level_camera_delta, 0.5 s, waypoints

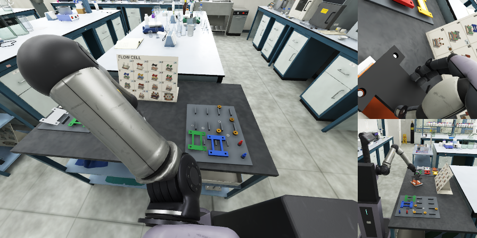R -257 495 443, -1 100 0, -49 0 87, 41, tips 12 14 104, 20 66 105, 5 68 105, -8 36 47. Base. Head -86 49. Camera 604, 0 75 66, 100 0 0

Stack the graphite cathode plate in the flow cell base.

R500532500501500500480t502516497i500493499m500492498r500500500 B500500500 E500500
